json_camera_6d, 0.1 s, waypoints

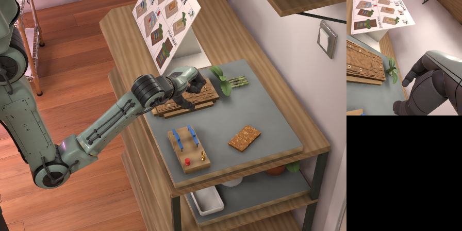R 60 -55 1746, 47 51 72, 28 -86 42, 22, tips 19 28 149, 20 84 150, 8 52 90, -14 48 80. Base. Camera 1372, -4 -70 -71
{"arm": {"position": [0.060, -0.055, 1.746], "rotation": [-0.835, -0.010, 0.550, 0.285, -0.863, 0.417], "gripper": 0.022, "thumb": [0.019, 0.028, 0.149], "index": [0.020, 0.084, 0.150], "middle": [0.008, 0.052, 0.090], "ring": [-0.014, 0.048, 0.080]}, "base": [0.000, 0.000, 0.000]}

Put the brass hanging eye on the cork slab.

{"arm": {"position": [0.068, -0.017, 1.727], "rotation": [-0.856, 0.178, 0.486, 0.107, -0.858, 0.503], "gripper": 0.022, "thumb": [0.019, 0.028, 0.149], "index": [0.019, 0.085, 0.150], "middle": [0.008, 0.052, 0.089], "ring": [-0.014, 0.048, 0.079]}, "base": [0.001, 0.000, 0.000]}
